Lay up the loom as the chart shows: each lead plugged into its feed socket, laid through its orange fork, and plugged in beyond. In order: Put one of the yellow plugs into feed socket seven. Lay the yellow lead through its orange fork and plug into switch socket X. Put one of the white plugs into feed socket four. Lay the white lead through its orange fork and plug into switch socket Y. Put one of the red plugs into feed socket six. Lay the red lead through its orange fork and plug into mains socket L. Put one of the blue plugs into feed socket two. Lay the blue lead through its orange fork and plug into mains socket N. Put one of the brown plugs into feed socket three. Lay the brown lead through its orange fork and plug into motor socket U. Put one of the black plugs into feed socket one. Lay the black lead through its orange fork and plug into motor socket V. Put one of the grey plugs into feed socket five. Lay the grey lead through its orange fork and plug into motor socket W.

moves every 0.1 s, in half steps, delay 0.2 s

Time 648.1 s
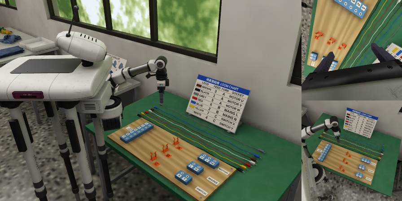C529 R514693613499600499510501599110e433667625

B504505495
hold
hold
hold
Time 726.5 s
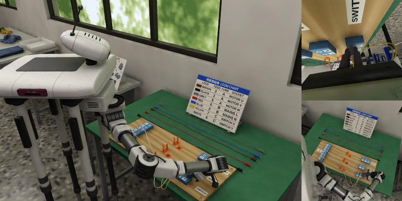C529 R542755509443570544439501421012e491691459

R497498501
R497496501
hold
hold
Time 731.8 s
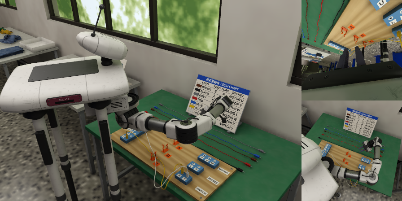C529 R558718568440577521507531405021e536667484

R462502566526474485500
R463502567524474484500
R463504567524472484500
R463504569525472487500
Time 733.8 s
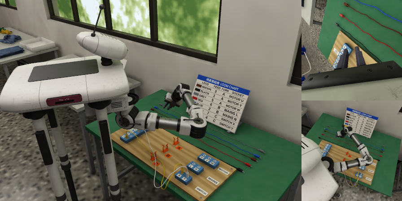C529 R517727641454579540588545511021e554691528

R461518568524472484500
R461520568526472485500
R461518568525472487500
R461518568525474487500
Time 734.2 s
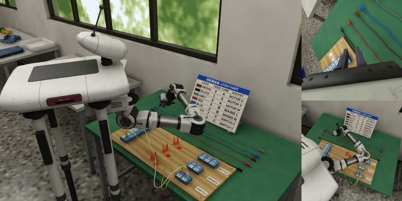C529 R509731654454577544588533533021e555695537

R461518568524474484500
R462520566524474484500
R463524563523476486500
R465530557520480489500
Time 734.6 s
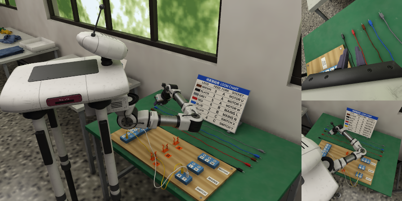C529 R500736670453574549581514557021e553700554

R468538550515484491500
R469546543511488494500
R472554536508494497500
R478554528505498498500e481534525
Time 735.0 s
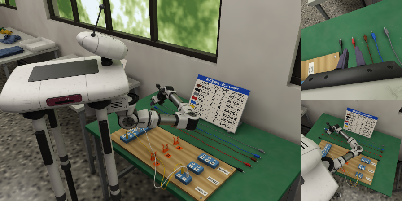C529 R493743680451571550573502568021e549705564

R486544518e484528517
R489528511
R496514505500500500500
hold
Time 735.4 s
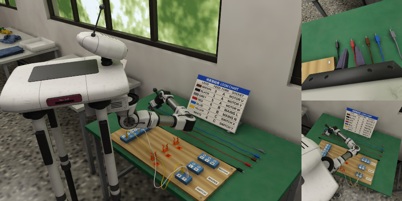C529 R489753685451570552573500569021e546711568

hold
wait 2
R492506508
R484516517
R473530528
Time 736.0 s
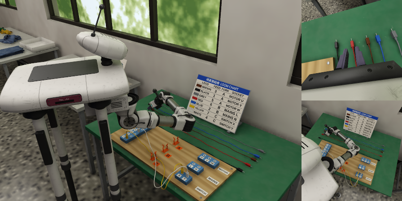C529 R489753685451570551572500569021e546711568

R471540533
R472544530
R480540522
R490528513501500498500
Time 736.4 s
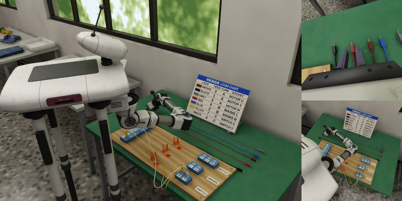C529 R483761691451571551572500569021e541714575

R496518505
R499510502
hold
hold
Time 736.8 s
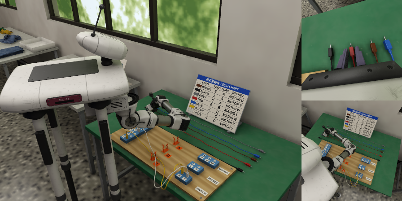C529 R482765693451571551572500569021e540716577

R500498500500500500479
hold
hold
hold
hold
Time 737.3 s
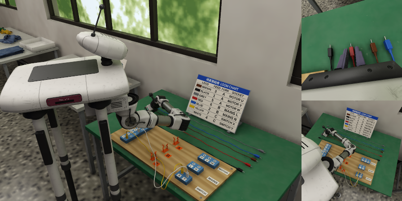C529 R482766693451571551572500569014e540716577

hold
R500486500498500499500
R502470496496500498500
R505450487490500492500
R510438476483500484500
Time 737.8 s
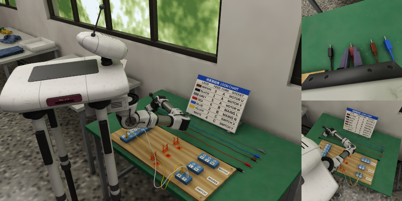C529 R482765693451571551572500569012e540715577

R505436461475500477500
R497444445470500472500
R485456431470498472500
R478462422470498472500
